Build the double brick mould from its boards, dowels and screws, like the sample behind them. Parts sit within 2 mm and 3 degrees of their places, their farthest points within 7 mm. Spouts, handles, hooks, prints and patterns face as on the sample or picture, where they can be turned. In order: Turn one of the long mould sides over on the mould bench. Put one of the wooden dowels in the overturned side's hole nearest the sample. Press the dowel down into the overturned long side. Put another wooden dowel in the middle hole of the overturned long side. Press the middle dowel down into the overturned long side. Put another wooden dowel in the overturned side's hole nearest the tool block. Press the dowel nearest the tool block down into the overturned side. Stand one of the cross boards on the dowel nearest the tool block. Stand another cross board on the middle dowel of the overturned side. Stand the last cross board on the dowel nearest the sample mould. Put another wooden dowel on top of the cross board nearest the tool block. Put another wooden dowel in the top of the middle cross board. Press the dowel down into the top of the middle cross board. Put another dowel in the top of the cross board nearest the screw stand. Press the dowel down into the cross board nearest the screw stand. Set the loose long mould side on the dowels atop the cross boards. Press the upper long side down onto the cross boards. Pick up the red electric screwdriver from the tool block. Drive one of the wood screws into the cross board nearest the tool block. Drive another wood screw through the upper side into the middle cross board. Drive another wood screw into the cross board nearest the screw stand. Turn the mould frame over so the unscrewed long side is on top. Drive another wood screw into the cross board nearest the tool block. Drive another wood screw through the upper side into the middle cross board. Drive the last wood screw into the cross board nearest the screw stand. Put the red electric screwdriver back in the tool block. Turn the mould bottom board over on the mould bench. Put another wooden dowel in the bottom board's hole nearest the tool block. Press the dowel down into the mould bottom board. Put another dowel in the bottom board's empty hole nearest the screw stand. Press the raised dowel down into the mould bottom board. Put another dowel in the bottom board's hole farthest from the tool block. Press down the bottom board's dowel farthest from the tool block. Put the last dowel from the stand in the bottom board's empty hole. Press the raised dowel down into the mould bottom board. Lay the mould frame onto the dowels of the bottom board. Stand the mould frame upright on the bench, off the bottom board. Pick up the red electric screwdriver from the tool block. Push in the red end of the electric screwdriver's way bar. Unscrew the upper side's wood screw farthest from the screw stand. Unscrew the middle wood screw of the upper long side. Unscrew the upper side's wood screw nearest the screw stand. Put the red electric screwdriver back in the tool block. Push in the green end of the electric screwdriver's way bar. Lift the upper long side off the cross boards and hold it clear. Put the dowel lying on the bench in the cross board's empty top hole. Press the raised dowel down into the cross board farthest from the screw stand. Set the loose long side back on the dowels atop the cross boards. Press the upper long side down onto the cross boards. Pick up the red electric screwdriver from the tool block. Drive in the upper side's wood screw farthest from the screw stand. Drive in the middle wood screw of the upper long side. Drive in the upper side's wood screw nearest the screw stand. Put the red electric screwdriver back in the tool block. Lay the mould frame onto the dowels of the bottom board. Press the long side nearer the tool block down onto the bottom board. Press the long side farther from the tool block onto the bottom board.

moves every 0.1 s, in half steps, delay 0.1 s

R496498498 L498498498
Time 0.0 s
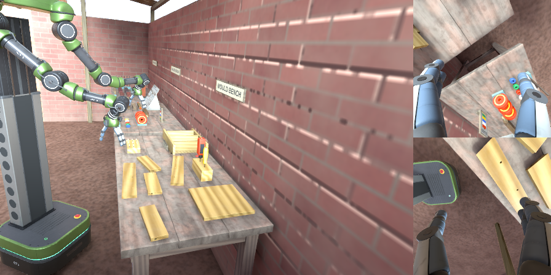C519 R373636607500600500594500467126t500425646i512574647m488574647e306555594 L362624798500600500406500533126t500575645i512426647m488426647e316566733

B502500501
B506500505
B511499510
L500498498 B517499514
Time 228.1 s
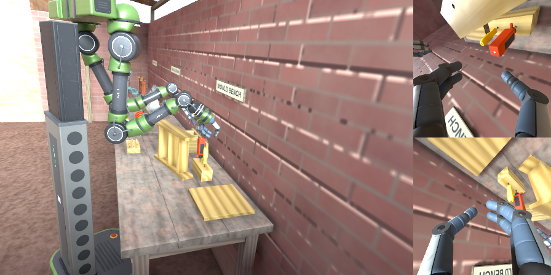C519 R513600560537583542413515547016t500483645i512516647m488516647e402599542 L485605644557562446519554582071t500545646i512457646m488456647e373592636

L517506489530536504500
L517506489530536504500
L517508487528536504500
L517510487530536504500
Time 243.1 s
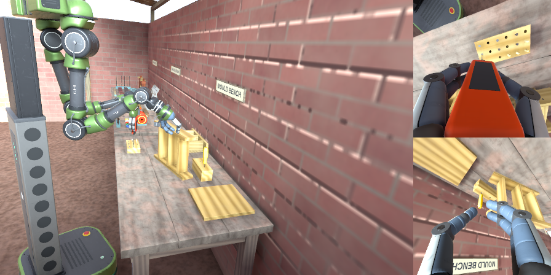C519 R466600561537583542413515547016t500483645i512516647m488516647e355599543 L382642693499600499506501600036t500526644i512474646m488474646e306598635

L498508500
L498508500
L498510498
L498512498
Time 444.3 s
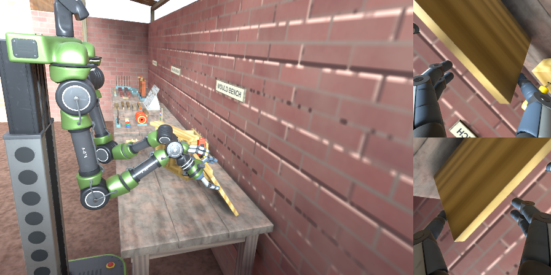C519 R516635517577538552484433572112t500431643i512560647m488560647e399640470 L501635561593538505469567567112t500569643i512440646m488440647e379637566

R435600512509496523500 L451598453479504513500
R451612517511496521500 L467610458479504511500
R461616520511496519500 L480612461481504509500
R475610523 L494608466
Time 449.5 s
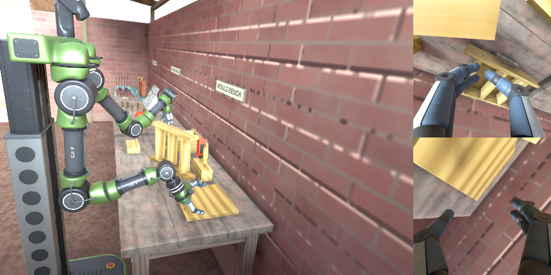C519 R505659506568550554494430571104t500439645i512560647m488560647e385640465 L437631696511599510430501571008t500513646i512488647m488488646e396618619

L394552570490468507500
L392554564490468507500
L389556559492466506500
L387560551492466506500
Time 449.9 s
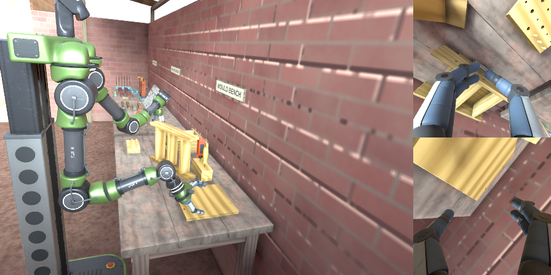C519 R505659506568550554494430571104t500439645i512560647m488560647e385640465 L421640707506600505419502558008t500513646i512488647m488488646e391616625

L386562545494464504500
L384566537494464504500
L385568529494464504500
L385568521496464504500
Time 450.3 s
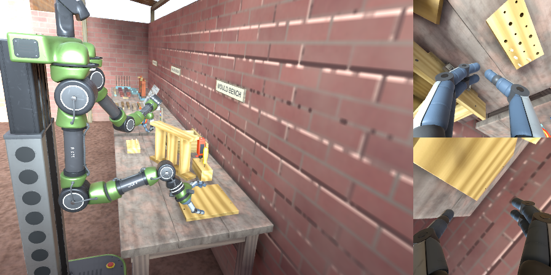C519 R505659506568550554494430571104t500439645i512560647m488560647e385640465 L401651715503600501408502539008t500513646i512488647m488488646e383616630

L395564514498466504500
L426544506
L462522500500488502500
hold
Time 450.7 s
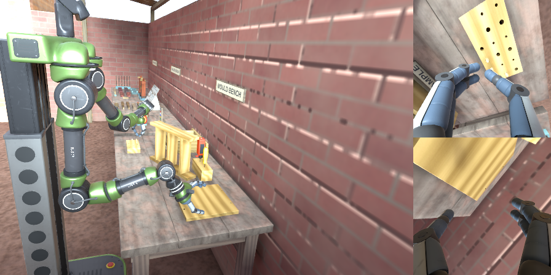C519 R505659506568550554494430571104t500439645i512560647m488560647e385640465 L384662718501600500402501522008t500513646i512488647m488488646e376616632

hold
hold
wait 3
R500498496 L502496498
hold
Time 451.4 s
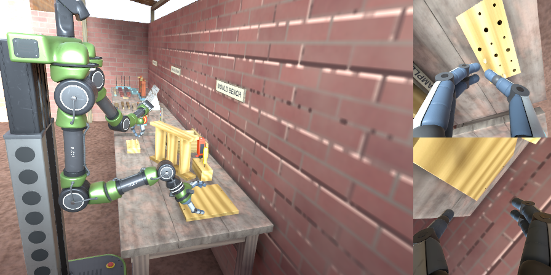C519 R505659506568550554494430571104t500439645i512560647m488560647e385640465 L384662718500600500402500521008t500513646i512488647m488488646e376616632

hold
hold
R500500498 L490526497500498500500
L482550497500496500500
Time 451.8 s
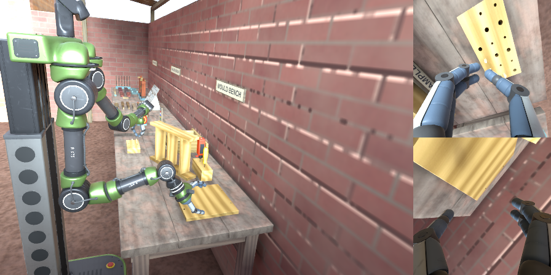C519 R505659506568550554494430571104t500439645i512560647m488560647e385640465 L384663718500600500402500521008t500513646i512488647m488488646e376616632

L482548497
L490524499
L496506498500498500500
hold
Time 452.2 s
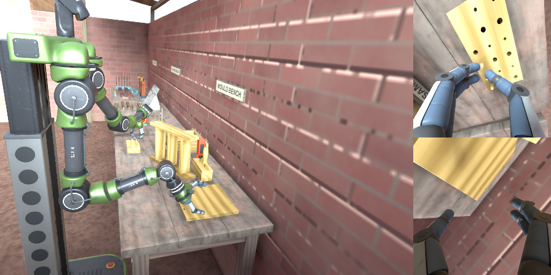C519 R505659506568550554494430571104t500439645i512560647m488560647e385640465 L382669718500600500402500520008t500513646i512488647m488488646e375617631

hold
L500500500
L500506502502500500500
L500512502
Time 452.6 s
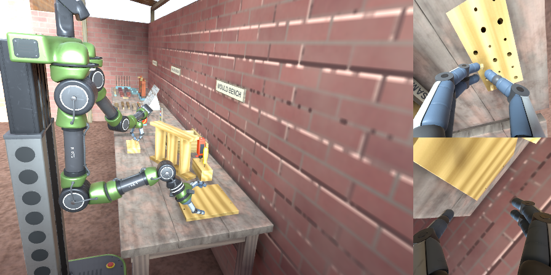C519 R505659506568550554494430571104t500439645i512560647m488560647e385640465 L382670718500600500402500519008t500513646i512488647m488488646e375617632

L500514500
L500514498
L500514498
L498512498
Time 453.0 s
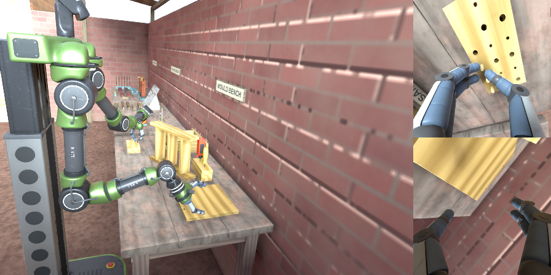C519 R505659506568550554494430571104t500439645i512560647m488560647e385640465 L382673718500600500402500519008t500513646i512488647m488488646e375616632

L498508498
hold
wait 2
Lt500494500i500506500m500504501
hold
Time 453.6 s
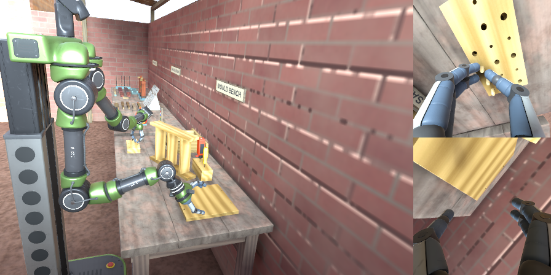C519 R505659506568550554494430571104t500439645i512560647m488560647e385640465 L382674718500600500402500519007t500512646i512489647m488489647e375616632

Lt500494500m500505500
Lt500498499i500502499m500502499
hold
hold
